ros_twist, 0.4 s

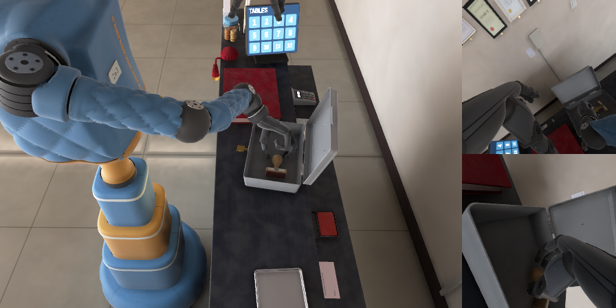R 564 -74 28, 5 -53 -85, 100 9 0, 40, tips 17 18 123, 26 75 125, 6 75 125, -13 40 67. L 479 64 421, 0 0 -100, -100 0 0, 96, tips 17 13 122, 29 -106 124, 6 -107 125, -18 -107 121. Camera 421 -792 881, 0 64 -76, 100 1 0

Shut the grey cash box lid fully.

right_twist: {linear: {x: -0.001, y: 0.013, z: 0.146}, angular: {x: 0.04, y: 0.00, z: -0.02}}
right_gripper: {position: 0.041}
right_thumb: {thumb_x: 0.000, thumb_y: 0.000, thumb_z: 0.000}
right_index: {index_x: 0.000, index_y: 0.000, index_z: 0.000}
right_middle: {middle_x: 0.000, middle_y: 0.000, middle_z: 0.000}
right_ring: {ring_x: 0.000, ring_y: 0.000, ring_z: 0.000}
left_twist: {linear: {x: 0.106, y: -0.061, z: -0.079}, angular: {x: -0.02, y: -0.09, z: -0.07}}
left_gripper: {position: 0.072}
left_thumb: {thumb_x: 0.000, thumb_y: -0.041, thumb_z: 0.003}
left_index: {index_x: -0.004, index_y: 0.043, index_z: 0.003}
left_middle: {middle_x: 0.000, middle_y: 0.042, middle_z: 0.000}
left_ring: {ring_x: 0.004, ring_y: 0.044, ring_z: 0.000}
